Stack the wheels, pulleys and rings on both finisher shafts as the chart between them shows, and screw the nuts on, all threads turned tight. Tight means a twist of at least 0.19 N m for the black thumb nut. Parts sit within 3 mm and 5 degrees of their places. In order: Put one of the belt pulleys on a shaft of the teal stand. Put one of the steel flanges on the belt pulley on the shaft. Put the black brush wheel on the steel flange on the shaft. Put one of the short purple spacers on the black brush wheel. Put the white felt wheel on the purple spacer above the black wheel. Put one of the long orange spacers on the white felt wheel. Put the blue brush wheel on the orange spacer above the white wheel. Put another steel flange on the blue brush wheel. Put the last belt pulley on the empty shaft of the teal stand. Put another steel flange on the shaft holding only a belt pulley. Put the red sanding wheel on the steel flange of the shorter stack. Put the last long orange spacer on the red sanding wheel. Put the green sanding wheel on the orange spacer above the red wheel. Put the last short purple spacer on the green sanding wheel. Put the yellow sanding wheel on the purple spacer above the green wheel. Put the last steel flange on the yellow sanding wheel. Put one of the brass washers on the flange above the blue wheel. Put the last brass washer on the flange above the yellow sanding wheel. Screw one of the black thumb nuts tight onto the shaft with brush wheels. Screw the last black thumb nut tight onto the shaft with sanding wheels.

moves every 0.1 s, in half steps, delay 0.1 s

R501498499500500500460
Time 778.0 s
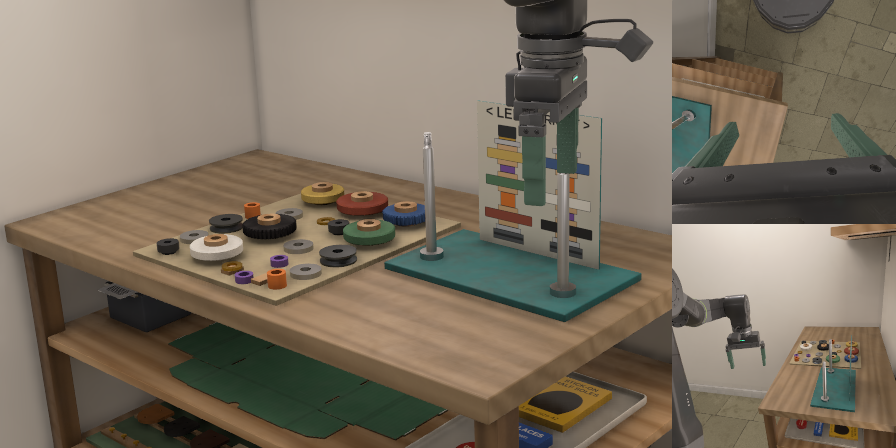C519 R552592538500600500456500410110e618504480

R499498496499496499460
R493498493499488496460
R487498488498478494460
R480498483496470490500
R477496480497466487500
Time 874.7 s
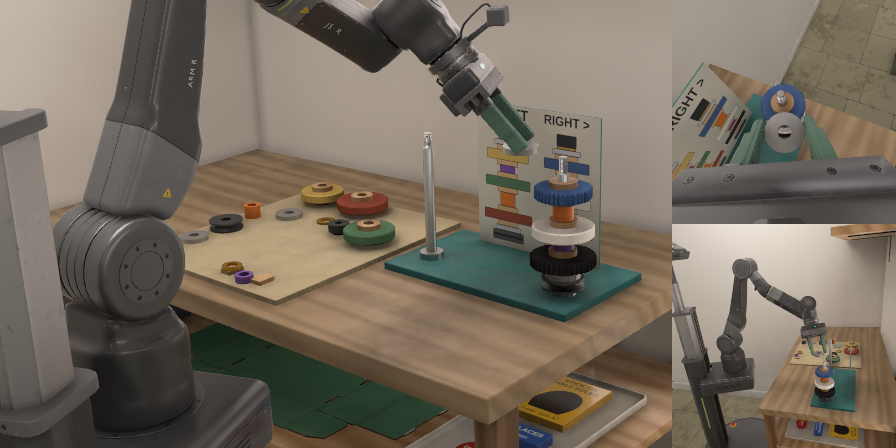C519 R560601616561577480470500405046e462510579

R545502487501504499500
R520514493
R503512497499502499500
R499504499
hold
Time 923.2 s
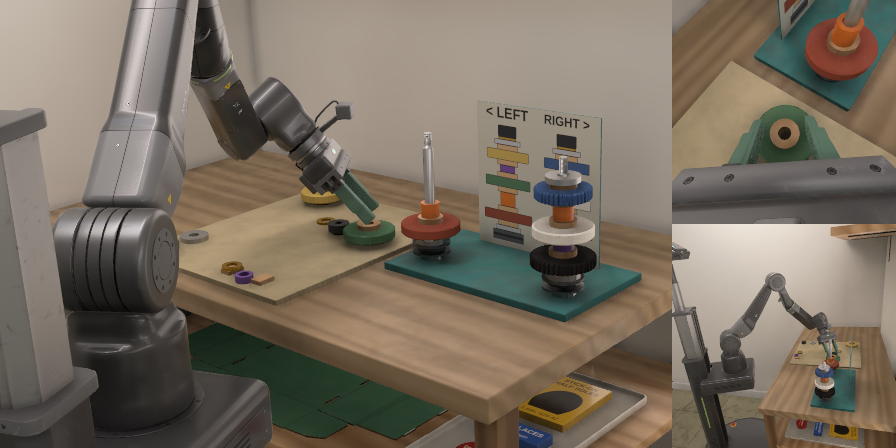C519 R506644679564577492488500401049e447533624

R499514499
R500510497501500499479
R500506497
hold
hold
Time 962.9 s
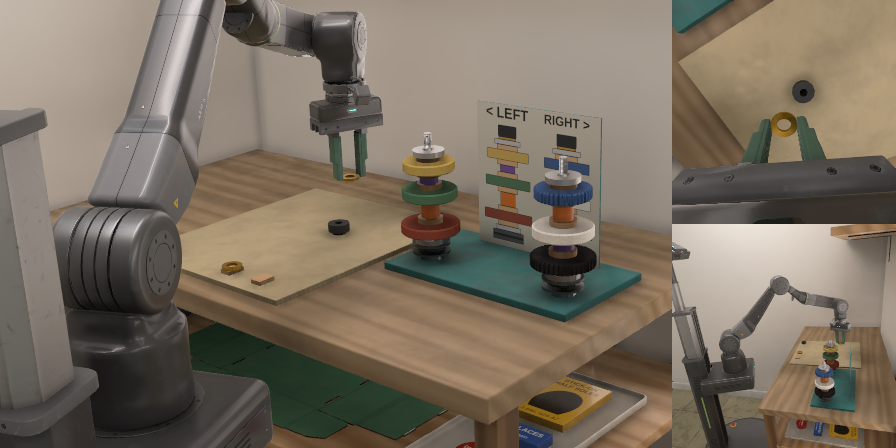C519 R499632698500600500408500460030e456537625

R571432450500506500500
R572434449500504500500
R574436448500504500500
R574436448499506499500
R573438443499506499500
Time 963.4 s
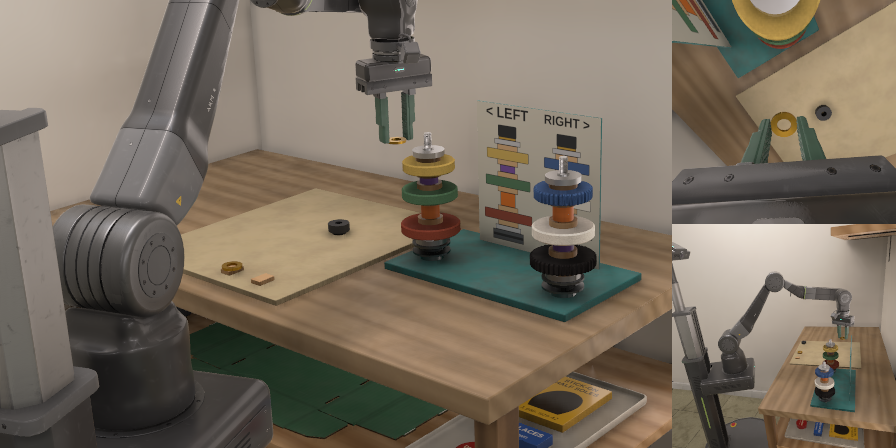C519 R519614685500600500406500465030e464531615

R572444439500506500500
R571450432500506500500
R568454426500506500500
R566462420500506500500
R563468415499506499500
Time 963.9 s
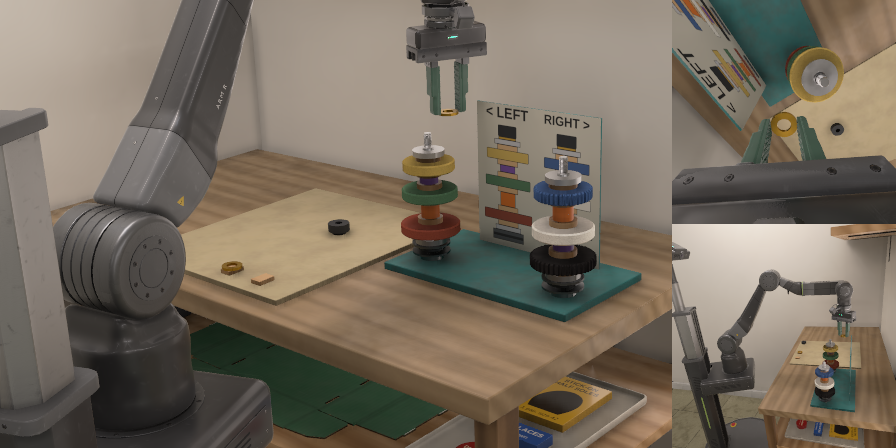C519 R538601668500600501405500470030e472527605

R561476412499506499500
R555484408500506500500
R552490405500506500500
R550496402499506499500
R545502404499506499500
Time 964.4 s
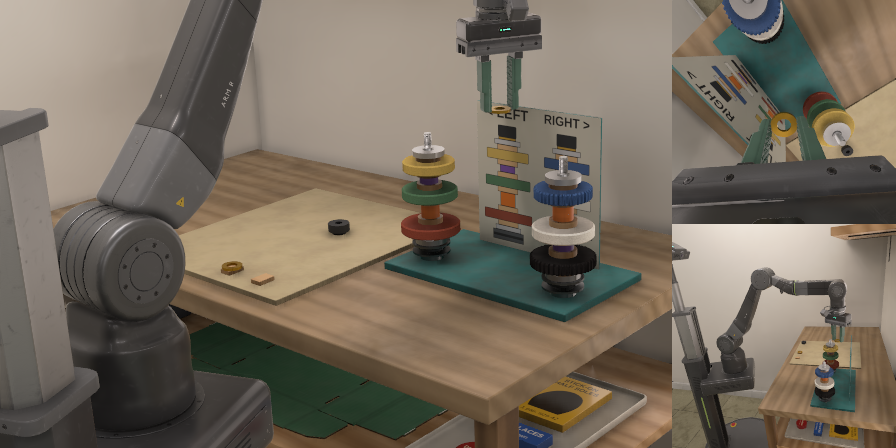C519 R554596644500600500403500475030e478523594

R542502406500506500500
R538506410500506500500
R538508416499506499500
R533512423499506499500
R528516432
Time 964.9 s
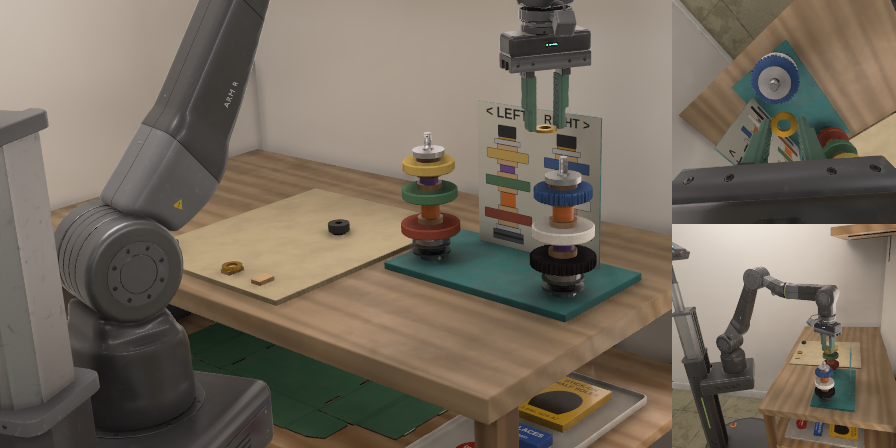C519 R566598620500600500402500481030e482521584

R517524456500502500500
R507526478
R502516493
hold
hold
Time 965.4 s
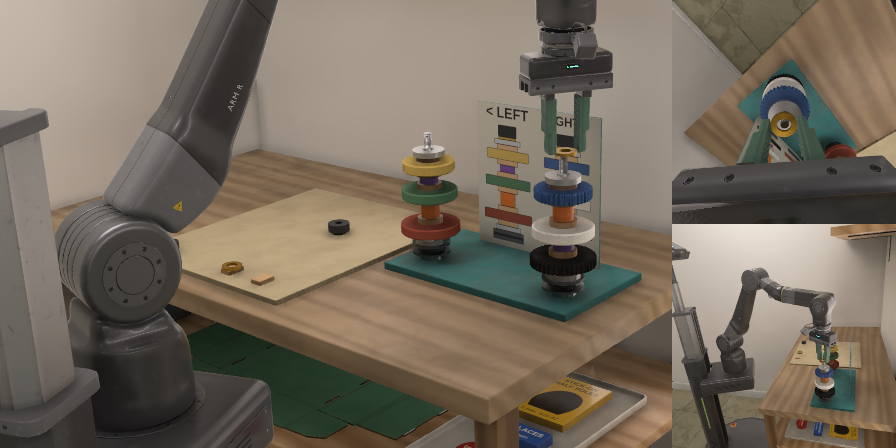C519 R570604612500600500402500482030e486522581

R496498498
hold
R496502504
R495506507
R497512505
R496516501500502500500
R497520500
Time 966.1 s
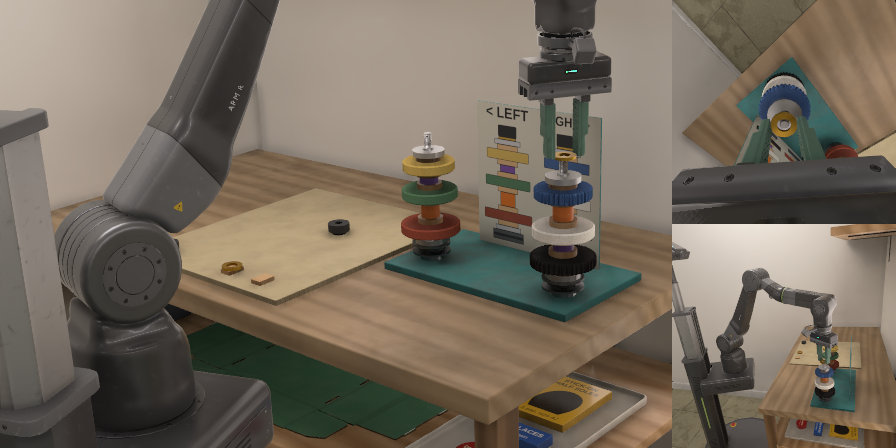C519 R570606613500600500402500482030e486522581

R497520500
R499518499
R496512498500500500512
R496506498
R497502500
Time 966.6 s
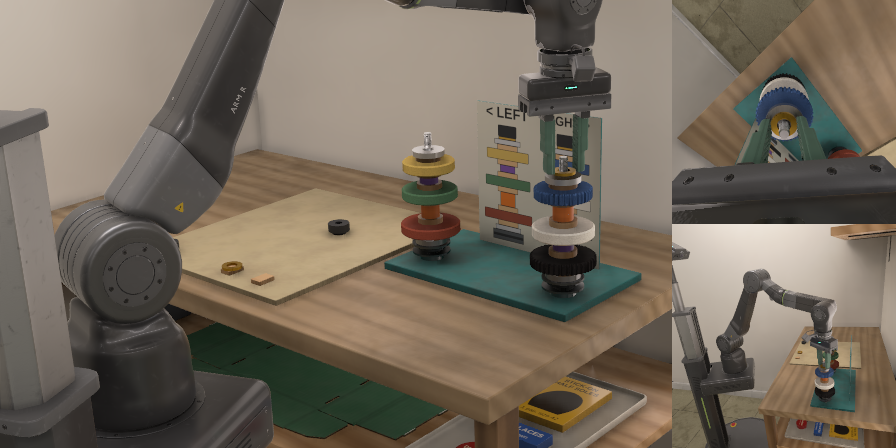C519 R570611613499600500401499483031e487523582

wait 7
R496498498
R494498500
hold
hold
hold
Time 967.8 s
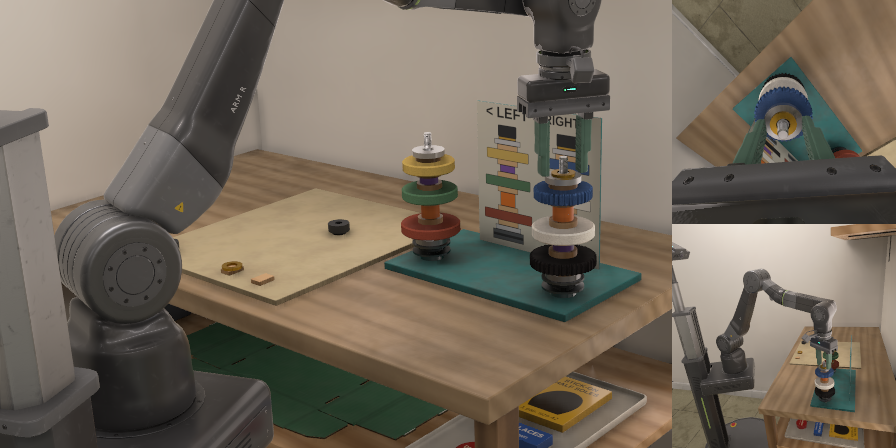C519 R569611613500600500401500483042e487523582

R496478498
R490456501499498499500
R465448509500496497500
R439456519500494500500
R415476528500492500500
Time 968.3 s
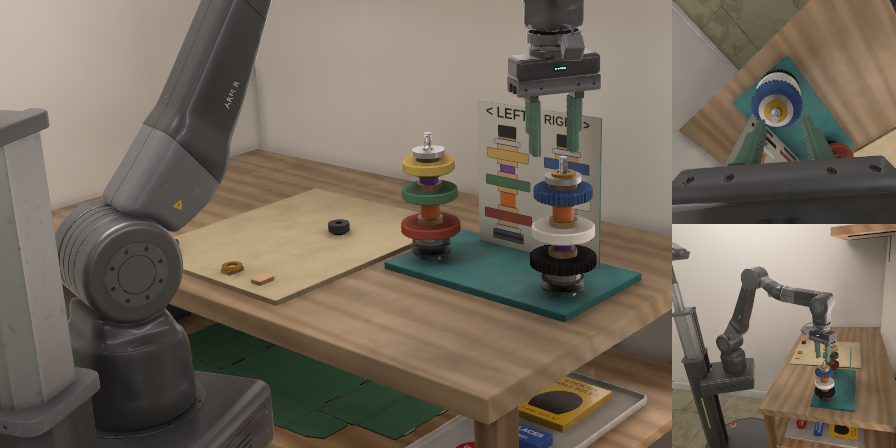C519 R565603615500600500402500481042e483520581

R400502532500490500500
R395520535500490500500
R396530533500490500500
R397536535501490501500
R396538533501490501500
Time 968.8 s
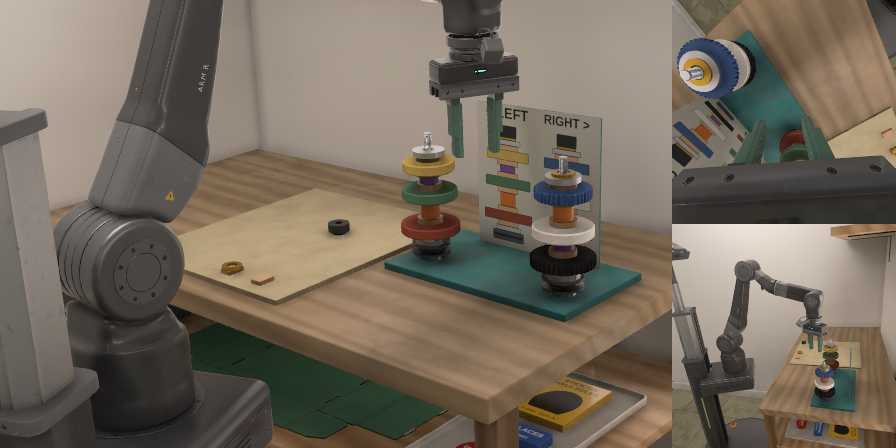C519 R539607624501600500404501472042e467512579

R398538532500490500500
R399536534500490500500
R399538534501490501500
R400538532501490501500
R400538532500490500500
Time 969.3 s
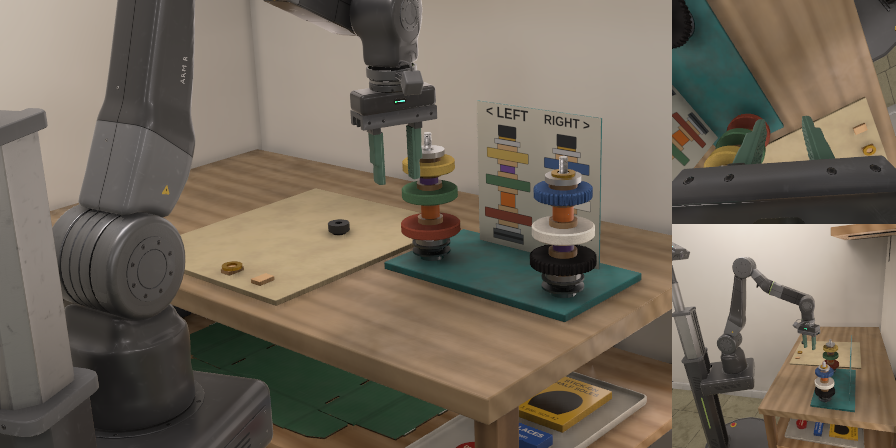C519 R512617633500600500407500464042e455509580

R399538534500490500500
R399538534501490501500
R400538532501490501500
R400538532500490500500
R402538534500490500500
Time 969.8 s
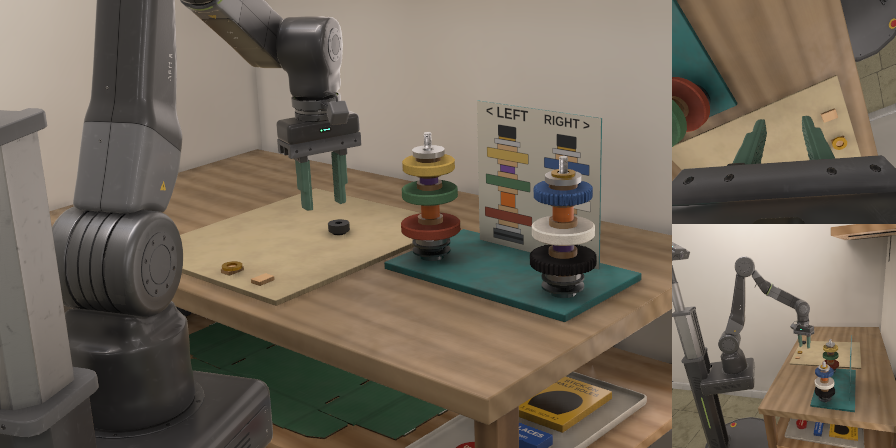C519 R486628642501600500411501455042e446508584

R406540533501490501500
R410540529500492503500
R416540526501492501500
R423542525501492501500
R434544522501492501500
